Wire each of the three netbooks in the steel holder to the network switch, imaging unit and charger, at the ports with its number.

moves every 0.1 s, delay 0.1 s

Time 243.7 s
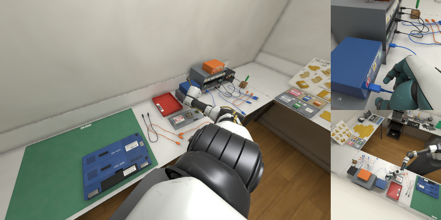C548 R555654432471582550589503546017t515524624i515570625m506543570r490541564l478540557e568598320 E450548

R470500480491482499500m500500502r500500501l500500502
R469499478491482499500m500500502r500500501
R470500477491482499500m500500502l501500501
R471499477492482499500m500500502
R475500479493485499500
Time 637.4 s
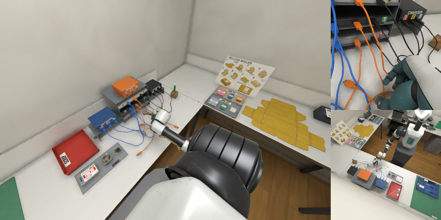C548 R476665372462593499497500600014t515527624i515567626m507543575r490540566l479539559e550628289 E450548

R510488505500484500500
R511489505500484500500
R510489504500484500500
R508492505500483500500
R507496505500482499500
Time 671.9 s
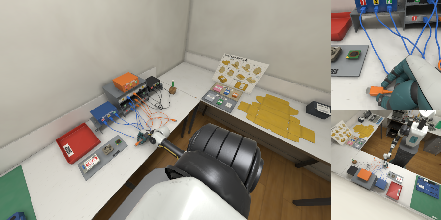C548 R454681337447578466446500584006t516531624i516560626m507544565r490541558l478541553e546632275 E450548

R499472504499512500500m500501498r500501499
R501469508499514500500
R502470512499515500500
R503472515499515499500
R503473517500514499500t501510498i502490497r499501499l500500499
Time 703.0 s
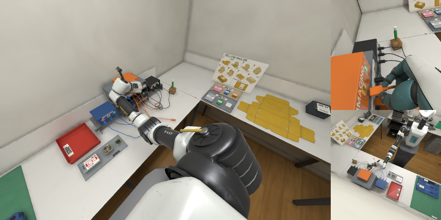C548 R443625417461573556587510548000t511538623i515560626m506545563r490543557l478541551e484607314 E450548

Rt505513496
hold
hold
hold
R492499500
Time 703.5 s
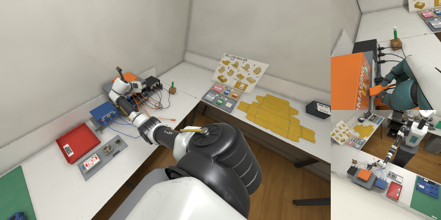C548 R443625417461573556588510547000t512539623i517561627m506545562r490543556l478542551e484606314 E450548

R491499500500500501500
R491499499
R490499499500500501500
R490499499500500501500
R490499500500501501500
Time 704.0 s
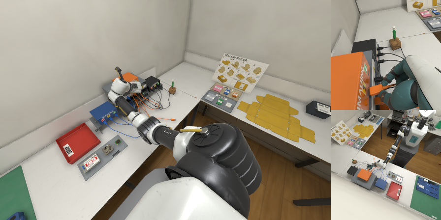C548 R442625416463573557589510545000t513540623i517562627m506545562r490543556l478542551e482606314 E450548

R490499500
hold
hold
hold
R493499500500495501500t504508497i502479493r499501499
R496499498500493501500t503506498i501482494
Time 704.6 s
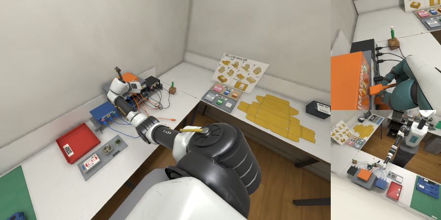C548 R442626416464573557589510544000t513540623i517563627m506545562r490543556l478542551e482605314 E450548

R498500498501491501500t503505499i501483495
R500500497500490500500t502504499i502485496
R502500497500488500500t502504499i502486496
R503499497500488501500i502488496m500500501
R502499498500491501500t501504499r500499501
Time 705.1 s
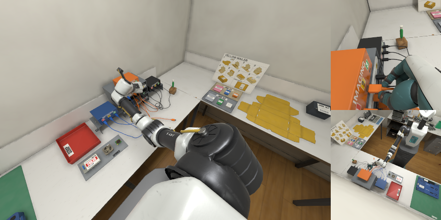C548 R443626415455573551581510558000t514537624i515560626m506545562r489543556l478542551e488610312 E450548

Rm500499502l501499501
Ri501493498
Rm500499502r500500501
Rr500500501l500500501
hold
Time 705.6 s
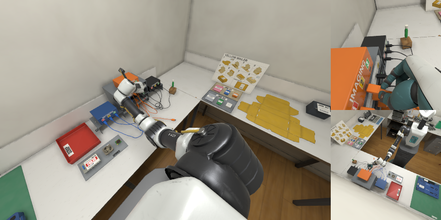C548 R444626414452573548578510562000t514538624i516556625m506544565r490542557l478541552e491612312 E450548

R499498500t502508498i502490497
R499498501t502511496i502486495m500501499l501500500
R498498503t502512496r500501499l501501499
R497498503i503486495m500501498
R496498503r500501498
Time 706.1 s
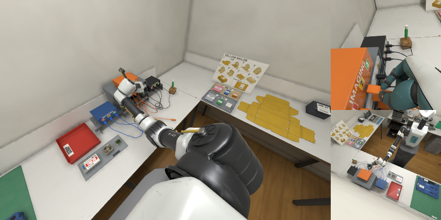C548 R444626415452573548578510562000t513539623i516555625m506545564r490543557l479542552e491612313 E450548

R494498503l500500499
R492498503
R491498503
R491499503
R491499503
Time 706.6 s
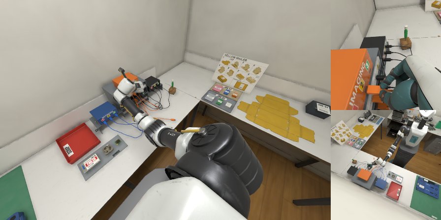C548 R443626416452573548578510562000t513540623i518555626m506545563r490543556l478542551e489611314 E450548

hold
hold
hold
hold
R489499503501500501500t504512496i502483493
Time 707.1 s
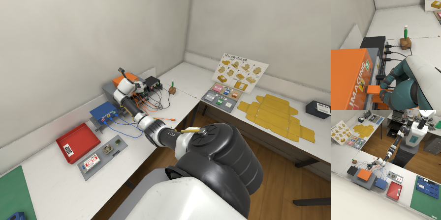C548 R443626416453574548578510561000t512541623i517556626m506545563r490543556l478542551e489611314 E450548

R487499503t504513495i502482492
R486499504501500501500
R486499504501501501500i502481492
Rt504508497i502484494
R489500503500499501500
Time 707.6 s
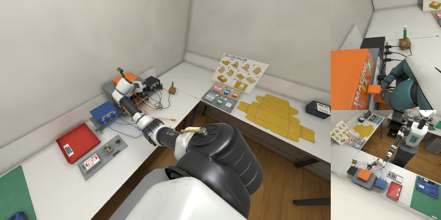C548 R442626417454573550580509559000t512542622i517557626m506545563r490543556l478542551e487610314 E450548

Rt504510497i502482493r500500501
Rt505511496i503480492
R491501502
R494500502
R497499502
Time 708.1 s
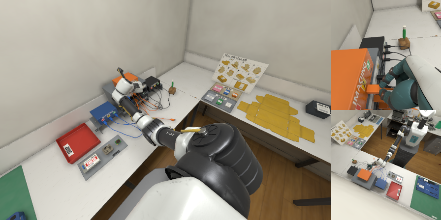C548 R442626417454573550580510559000t515542623i521556626m506545563r490543557l478542551e487609314 E450548

R499499502501497501500t501510496i498483493r500500499
R501498501t500504498i496490496m500500501r500499500l500500501
R501498500t500503499i497492497m500499503r500499502l501499502
R502500498
R502500497t502505499m500499503r500499503l501499502
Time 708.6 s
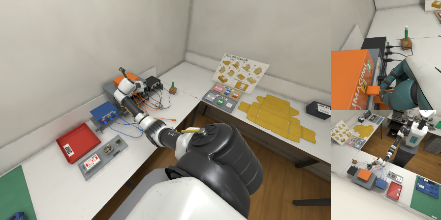C548 R444625416452573549578510561000t514539623i517555625m506545565r490542558l478541552e491611313 E450548

Rt502506499i501490497
Rt501505499i500492498r500500501
Rm500500501l500500501
Rt502506498r500500501
Rt502507498m500500501
hold
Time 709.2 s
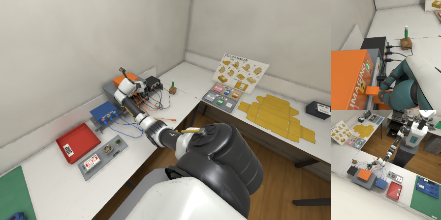C548 R445626416452573549578510561000t514538624i517553626m506544568r490542561l478540555e492612313 E450548

Ri502492497
Rt502505499i501494498m500500501l501500501
Rt501498499i499503499m500500503r500500502l500500502
Rt500491500i498511500m500500505l500500503
Rt500489500i498513500m500500505r500500502l500500502
R501496498i499511500m500500502r500500502l500500502
R502493496i500505500m500500501r500500502
R506488492
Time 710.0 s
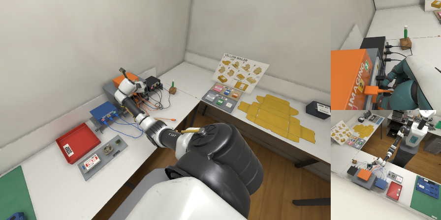C548 R445626415452573549578510561012t514528624i515565625m506544574r490542563l478540558e492612313 E450548

R509483489r500499501l500499501
R512483488499496499500t501497500i500503500r500499501
R514488489498491498500t500497500l501499501
R514494490497486498500
R513501490497483497500
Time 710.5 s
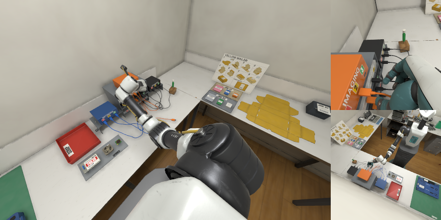C548 R450620411450574546575510566017t515525624i516569625m506544574r490541565l478539559e497615312 E450548

R511504490497481497500
R509505490498481496500
R508505490498480496500
R507506489498480496500
R508506488499480496500
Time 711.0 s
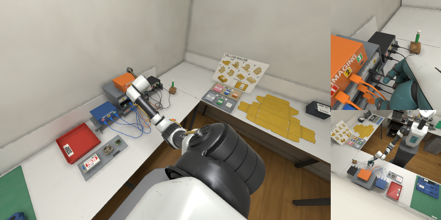C548 R454623406444579525551510586018t515524624i515570625m506544574r490541566l479539560e512619314 E450548

R508506487499481496500
R508506487499481496500
R507506486498480496500
R507507485498480496500
R508508485498480497500
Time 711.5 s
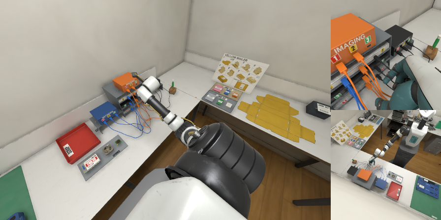C548 R458627399445583503519509598018t515524624i515570625m506544574r490541566l479539560e528618316 E450548

R509509485497481497500
R510509484497481496500
R510510484497480496500
R511510484497480497500
R512511483496481497500
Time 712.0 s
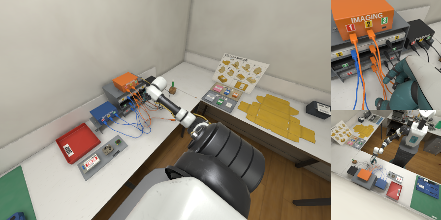C548 R464633390454586479482514597018t515524624i515570625m506544574r490541566l479539560e545612320 E450548

R513512483496481497500
R515512483495481497500
R516512483495481498500
R517512482496481499500
R518512481496480500500
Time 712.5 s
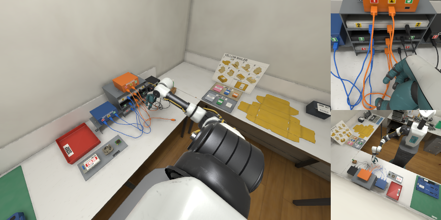C548 R471640382468586461454522586018t515524624i515570625m506544574r490541566l479539560e555605322 E450548

R519512481496480500500
R519512481497481501500
R520512480497480501500
R521511479497480502500
R521510478498480502500
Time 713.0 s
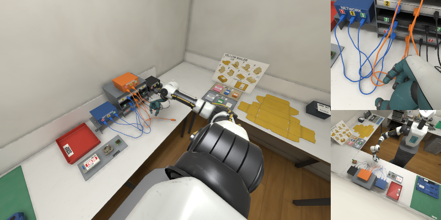C548 R481647372483583447428526564018t515524624i515570625m506544574r490541566l479539560e563598323 E450548

R521510478499480503500
R522511478498480503500
R523510478498481503500
R524509478499481504500
R525509477499480504500
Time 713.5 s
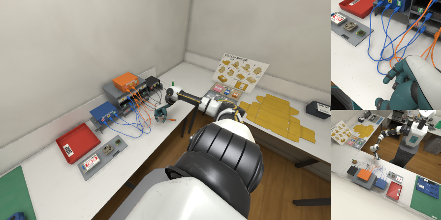C548 R493653360499581441409523534018t515524624i515570625m506544574r490541566l479539560e569592323 E450548

R526508477499480504500
R526507477498480504500
R527506477498480503500
R528505477498480503500
R528504477498481504500
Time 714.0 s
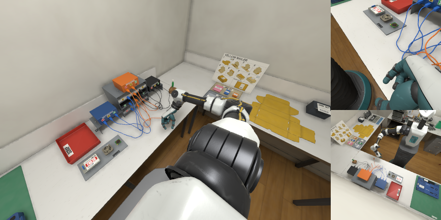C548 R507657349514580441401517500018t515524624i515570625m506544574r490541566l479539560e573588323 E450548

R529502478497481504500
R528500478496481504500
R527497479495481505500
R521494481495484506500
R515492484495487506500
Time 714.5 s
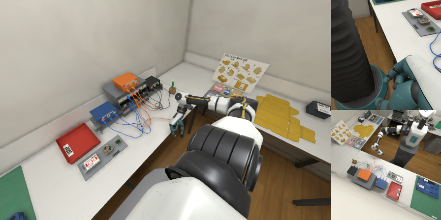C548 R522659338527579444406508467018t515524624i515570625m506544574r490541566l479539560e577583323 E450548

R508493489497492505500
hold
hold
hold
hold
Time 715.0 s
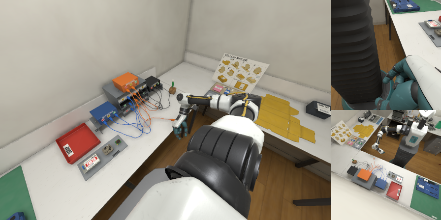C548 R527657334528578444411500455018t515524624i515570625m506544574r490541566l479539560e578579323 E450548

hold
hold
R498499500
hold
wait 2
B499499501
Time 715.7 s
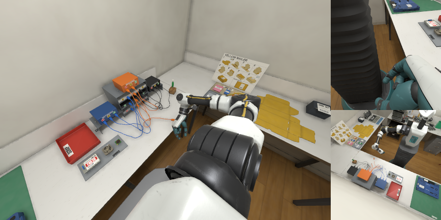C548 R526657334528578444411500455018t515524624i515570625m506544574r490541566l479539560e578580323 E450548

B498496505
B497491511
B496486517
B495482522
B494478527
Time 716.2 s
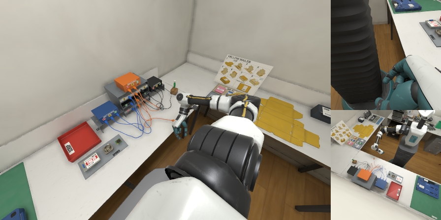C548 R527657335528578444411500455018t515524624i515570625m506544574r490541566l479539560e578580323 E450548

B493474532
B492471537
B491468540
B490465543
B489462547
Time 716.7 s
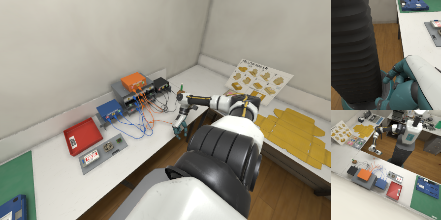C548 R527657334528578444411500455018t515524624i515570625m506544574r490541566l479539560e578580323 E450548

B489459550
B489458551
B489458552
B489457553
B489457553
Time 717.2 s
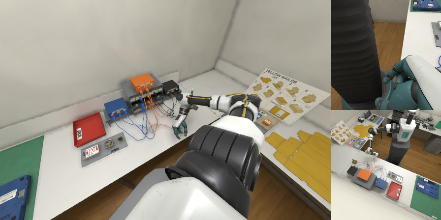C548 R526657334528578444411500455018t515524624i515570625m506544574r490541566l479539560e577580320 E450548

B489458552
B489459551
B489461548
B490462546
B491465544
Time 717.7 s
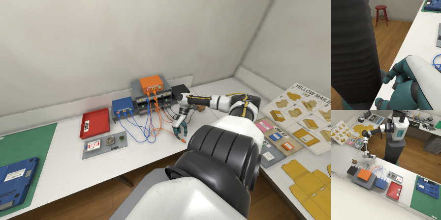C548 R526657334528578444411500455018t515524624i515570625m506544574r490541566l479539560e577580321 E450548

B491468540
B492472535
B493475530
B494479526
B495484521
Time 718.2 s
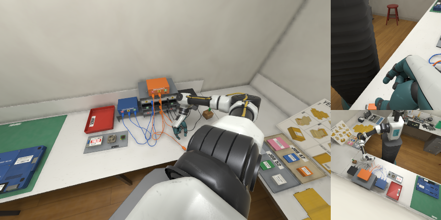C548 R526657334528578444411500455018t515524624i515570625m506544574r490541566l479539560e577580321 E450548

B496488515
B498492509
hold
hold
hold
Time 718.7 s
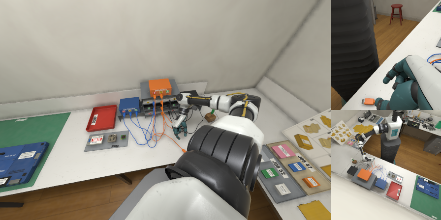C548 R526657334528578444411500455018t515524624i515570625m506544574r490541566l479539560e577580323 E450548

hold
hold
hold
R500505500
R500513500
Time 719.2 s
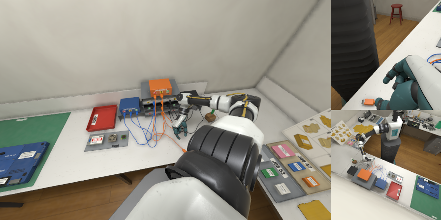C548 R526657334528578444411500455018t515524624i515570625m506544574r490541566l479539560e577580323 E450548

R500524500
R500530500
R499529500
R498523499500499500500
R498515499
